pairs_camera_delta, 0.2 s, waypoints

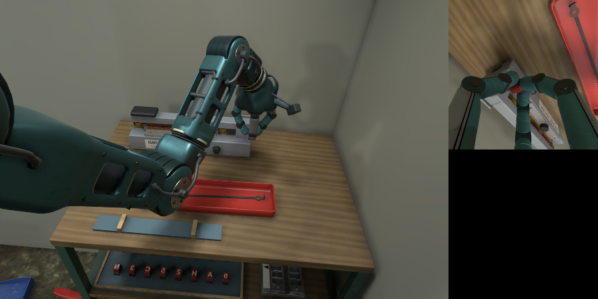R 68 -42 766, -2 67 74, -91 30 -29, 8, tips 0 -16 152, 4 2 147, -15 8 153. Base. Camera 574, 4 -78 -63

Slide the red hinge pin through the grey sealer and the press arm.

position x=-16 y=+10 z=+2 rotation rx=+1.0 ry=-0.2 rz=+0.0 grip=-8 thumb thumb_x=+0 thumb_y=+13 thumb_z=-7 index index_x=-4 index_y=-3 index_z=-3 middle middle_x=+16 middle_y=-11 middle_z=-9 | base forward=+0 left=+0 turn_left=+0.0
